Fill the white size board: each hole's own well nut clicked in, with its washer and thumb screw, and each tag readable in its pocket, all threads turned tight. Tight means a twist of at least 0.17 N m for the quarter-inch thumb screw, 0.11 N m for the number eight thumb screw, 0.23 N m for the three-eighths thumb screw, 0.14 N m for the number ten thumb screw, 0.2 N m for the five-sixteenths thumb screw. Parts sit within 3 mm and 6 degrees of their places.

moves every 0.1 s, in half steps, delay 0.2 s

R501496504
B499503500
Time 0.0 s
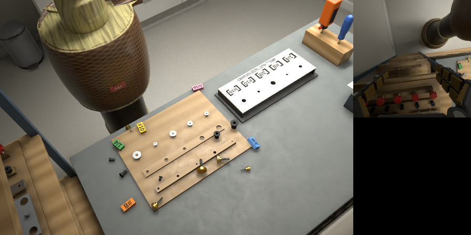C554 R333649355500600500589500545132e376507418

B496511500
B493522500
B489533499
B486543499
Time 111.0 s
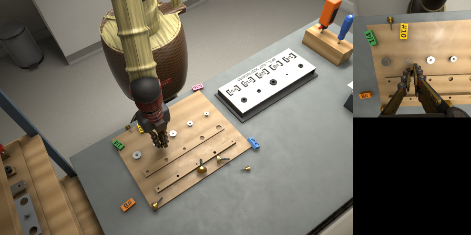C554 R463705373500600499584501554007e453553434

R490514581
R492518562
R494520548
R497518529
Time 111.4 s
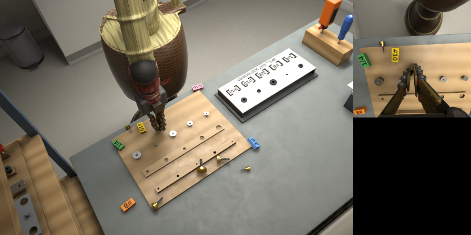C554 R460708391500600500584500554007e452548442

R496514515
R497508507
R498504502498500498516
hold
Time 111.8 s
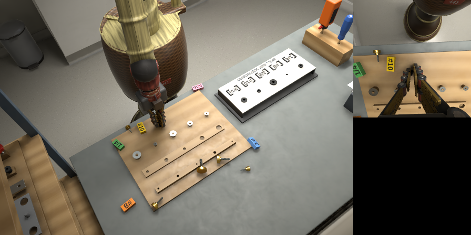C554 R459712396500600500584500554007e452549442

R498498502500500500500
hold
R500498502
hold
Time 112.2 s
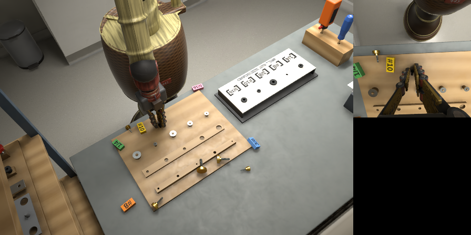C554 R459713396500600500584500554016e452549442

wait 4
R498496500
hold
hold
R498498502
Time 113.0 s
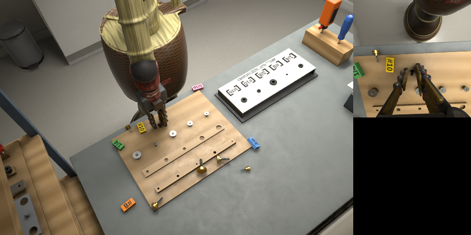C554 R459713396500600500584500554023e452550442

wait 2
R500494502
R500490502
R500484500
R498480502
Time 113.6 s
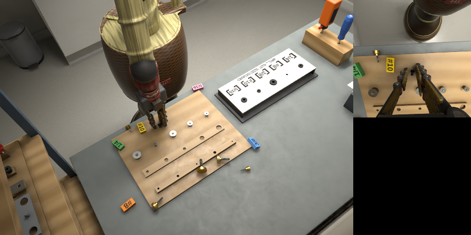C554 R459712396500600500584500554023e452549442

R498476502500504500500
R499476504500506500500
R499476504502510502500
R499480506502512502500
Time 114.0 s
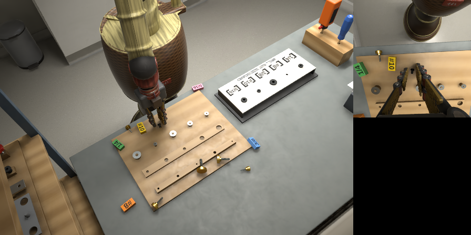C554 R459709396500600500585500552023e451547444

R499486506502516502500
R497492507502516502500
R497496505504512501500
R499500504502508500500
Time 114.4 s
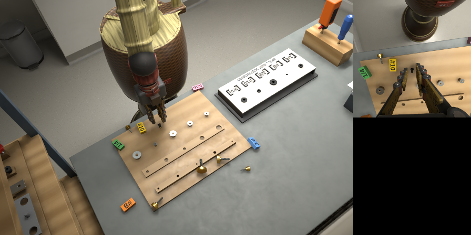C554 R459706397499600501590500544023e451545447

R498502502502506500500
R498502502
R498500502500500500500
R500500502
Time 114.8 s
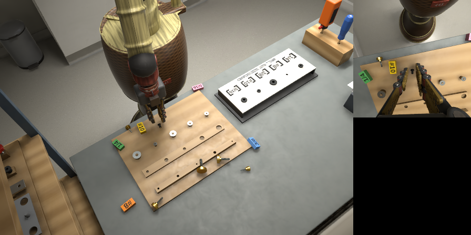C554 R459706397499600503592500539023e451546446

hold
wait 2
R498500502
R498506502
R500512502
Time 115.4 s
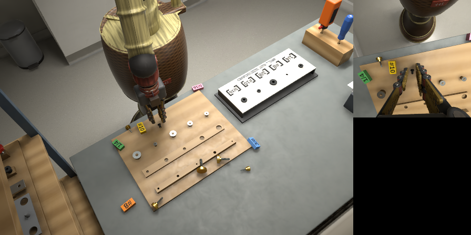C554 R459707397499600503592500539023e451546446

R500516502
R500518502
R498516502
R499512504
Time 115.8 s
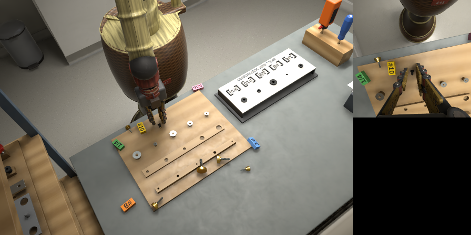C554 R459709397499600503592500539023e452548444

R498508502
R500504502
hold
hold
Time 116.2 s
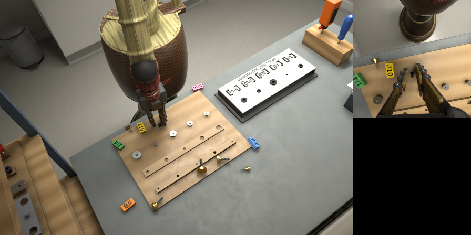C554 R459712397499600503592500539023e452550442

R500498500498500500487
hold
hold
R498498502
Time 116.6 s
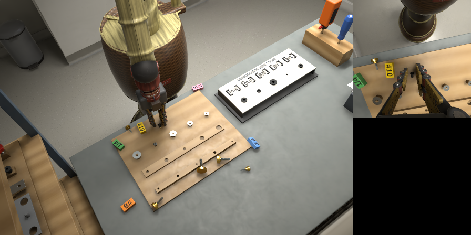C554 R459713397499600502592500539023e452550442

hold
hold
hold
hold
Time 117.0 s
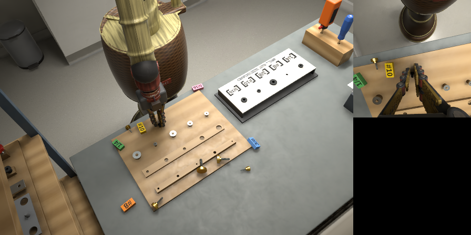C554 R459713397499600502592500539011e452550442

R500492502
R500488502
R500482502
R500480502
R507476503504502499500
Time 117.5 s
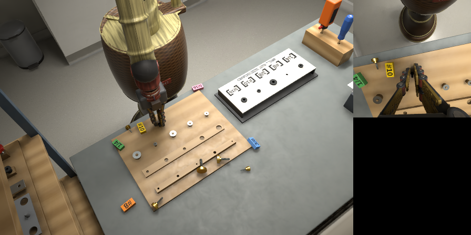C554 R459712397499600502592500539010e452549442

R517474507506504499500
R535474512511506496500
R552478519515508495500
R571480524521512492500
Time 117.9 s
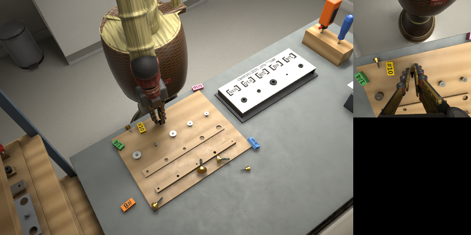C554 R461708398499600504592499538010e452547445

R586482530527516491500
R601482533533518490500
R610482536535520490500
R614482539537520490500
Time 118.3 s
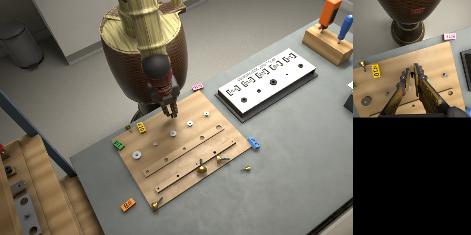C554 R474704402504598517595491530010e457547444

R614480539537520490500
R614478537539520489500
R612478538539520491500
R612480538539520493500
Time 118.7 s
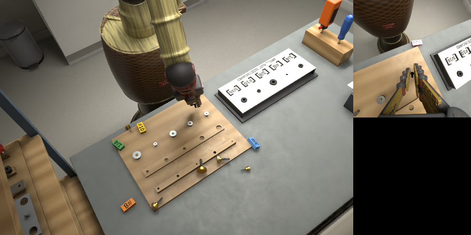C554 R496701410512591539597482514010e466551439

R612482538539518493500
R614484537540518495500
R614484537540516495500
R612488538540516497500
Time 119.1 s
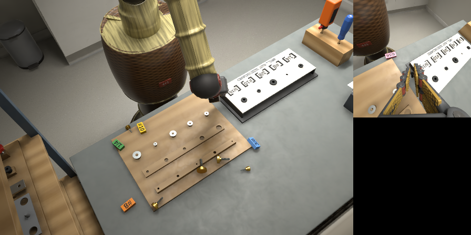C554 R519697417520578560597477496010e476559432

R610492538540516497500
R612494538542516499500
R612494536542514499500
R612496536543512501500
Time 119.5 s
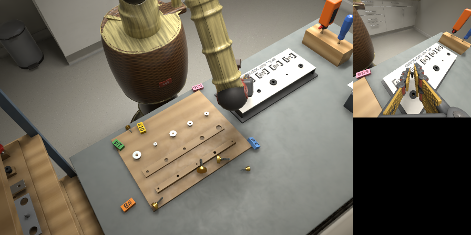C554 R542695425527559576596481480010e488570427

R610498536541512501500
R603500535539510501500
R593502531535510500500
R575508524530508499500
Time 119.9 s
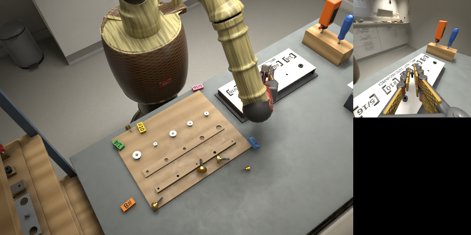C554 R565695432532537587595490469010e502586423

R556510519524506500500
R537514514516504499500
R522514508508504501500
R507512505504504499500
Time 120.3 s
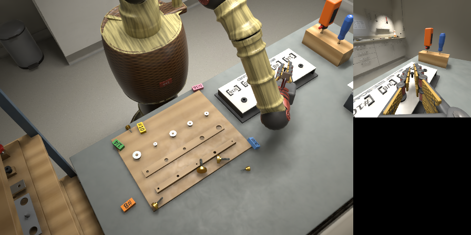C554 R581697437535519592594498465010e512601423

R500506502
R498502500
R498500500
hold
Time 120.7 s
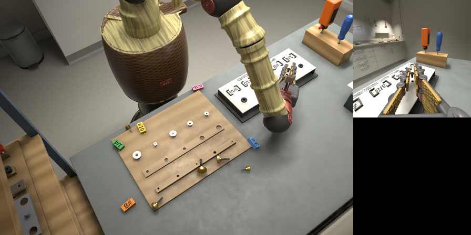C554 R584699439537515592593500463010e514606422

hold
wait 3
R496494501
hold
hold
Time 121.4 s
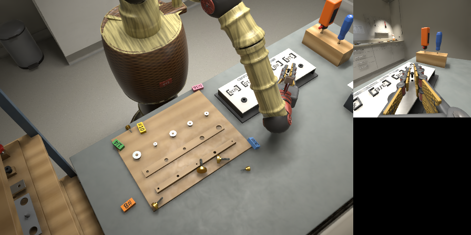C554 R584700438537515592593500463010e514606422

hold
hold
R496496501
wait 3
R498502502
R496508503500500498500
R496512503497500496500
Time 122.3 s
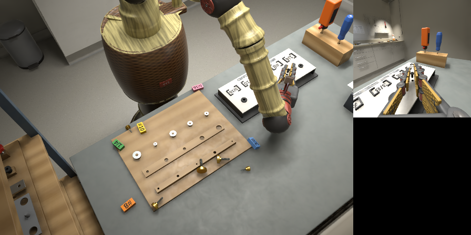C554 R584700438537515592593500463010e514606422

R496512503
R498508502
hold
R498498500
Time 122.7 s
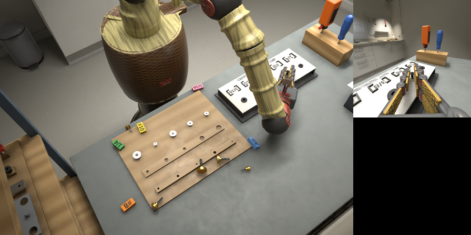C554 R584703439537515592593498463011e514607422

hold
hold
R496496501500500500508
hold
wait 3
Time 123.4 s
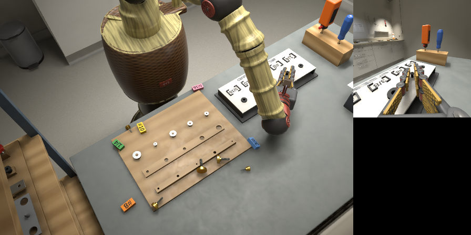C554 R584703439537515592593498463011e514608422

hold
hold
hold
hold
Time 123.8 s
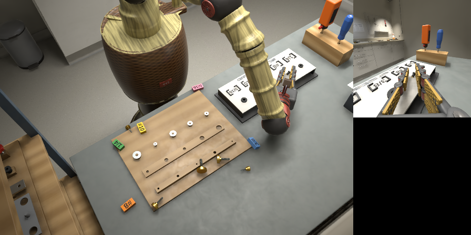C554 R584703439537515592593498463019e514608422

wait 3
R498492502
R498486502
R498480500
R496476501500500498504
R496472501498500500500
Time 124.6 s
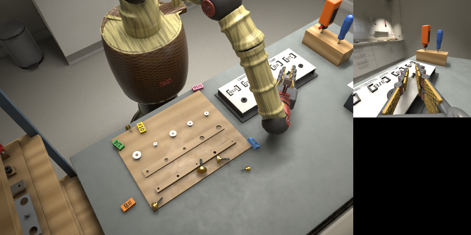C554 R584702439537515592593498463019e514607422

R496470503495500505500
R499472504491500510500
R501476504486502513500
R503480506481504518500
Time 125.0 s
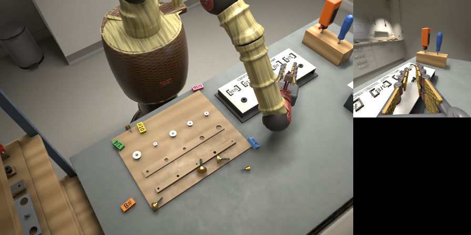C554 R584698439537517591593499463023e513603423

R503482506477504522500
R501486508474504527500
R503488508470506527500
R503488508468506528500
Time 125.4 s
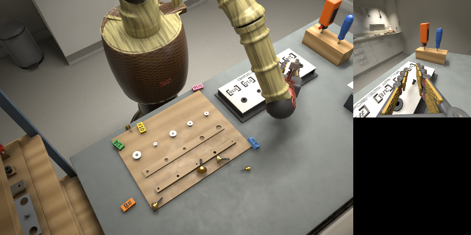C554 R585694440536532588592505460023e512591428

R501490506468508528500
R501494506468508528500
R503496506468510528500
R503496508468510526500
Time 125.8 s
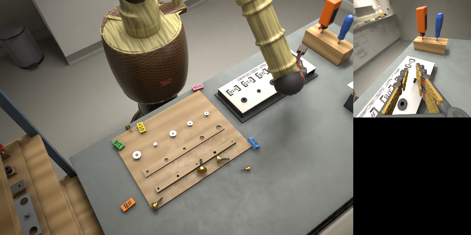C554 R586693441532556577588513454023e510577437

R503498508468512526500
R503498506468512524500
R501500506468512524500
R501500506466514524500
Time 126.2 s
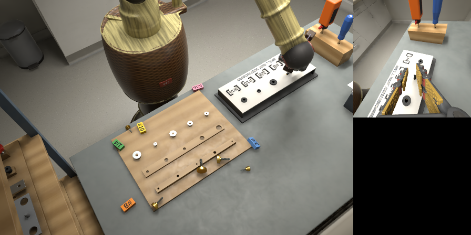C554 R587693442525576560581517444023e509567447

R501500506465514522500
R503498506465514522500
R501500506465514520500
R501500506465516520500
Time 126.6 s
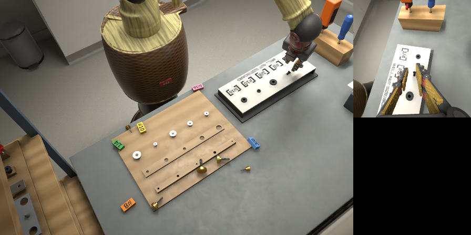C554 R588694443516591539572516433023e510560457

R501502506467516518500
R501502506470514515500
R501506504476510512500
R498508502481508509500
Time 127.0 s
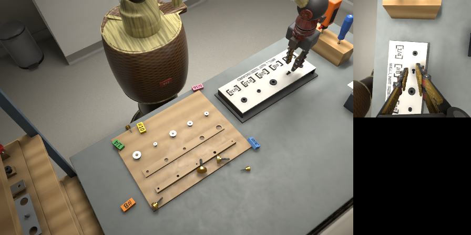C554 R588695444506599515563508423023e512557467

R500508502487506504500
R498506502492504503500
R496506503
R496502501498500500500
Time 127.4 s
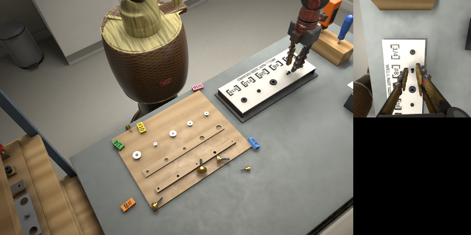C554 R589697444501600501558500418023e514557472

hold
hold
hold
hold
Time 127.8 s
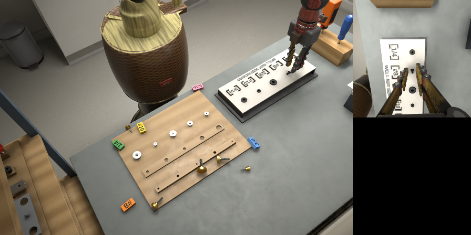C554 R589698444500600499557499418023e515558472

R498502500500500500496
R498506500
R496512501
R496514501
R496516501
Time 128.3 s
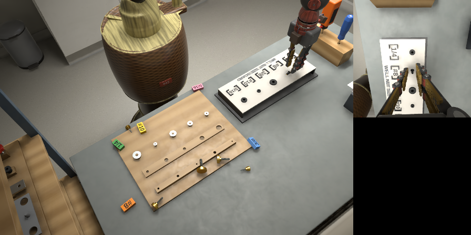C554 R589699444500600499557499418023e516558472

R498514500
R498510500
R498506500
R496502501
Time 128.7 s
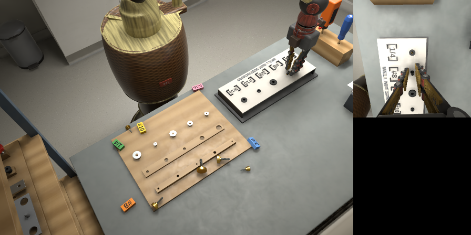C554 R589702444500600499557500418019e517560471

hold
hold
R498496502500500500491
hold
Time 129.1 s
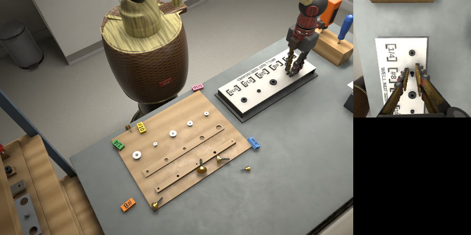C554 R589704444500600499557499418019e518561471

hold
hold
hold
hold
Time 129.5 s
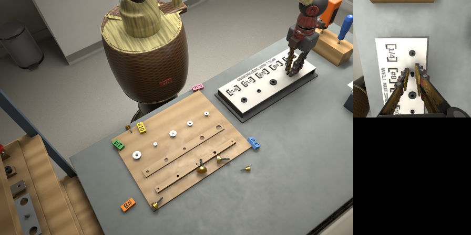C554 R589704444500600499557500418015e518561471

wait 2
R496492501
R496488501
R498482500
R498478500
R498474500502498498500
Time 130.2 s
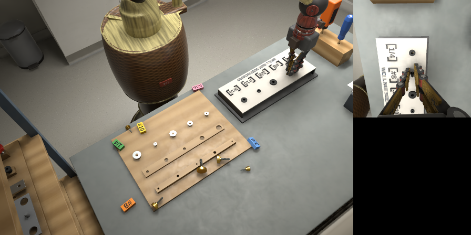C554 R589703444500600499557500418012e518561471

R496474501506496497500
R496476501511494494500
R494480499517492491500
R493484497522490488500
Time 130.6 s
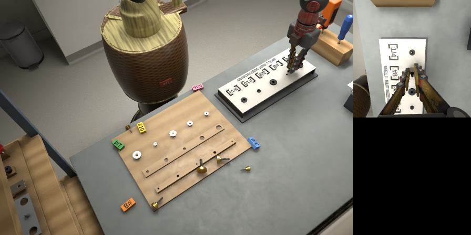C554 R589699444501600501558500419012e515558471

R493488495528488485500
R493490495531486482500
R493492495533484478500
R493492497534484476500
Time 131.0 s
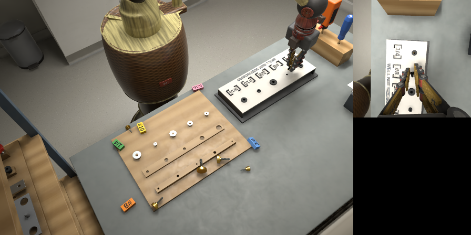C554 R588697444507599515564507423012e512557466

R491492497534484476500
R491492495534486476500
R493494495532486474500
R493494495532486472500
